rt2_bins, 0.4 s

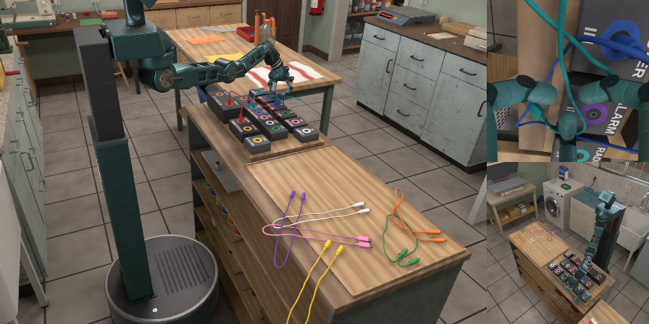R 688 225 945, -1 0 -100, -94 34 1, 26, tips 0 -21 136, 18 11 136, -18 11 136. Base. Camera -180 -1329 1717, 34 77 -54, 92 -40 1

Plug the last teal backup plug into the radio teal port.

0 128 128 118 128 128 128 211 128 128 128 128 128 128 128 128 128 128 128 128
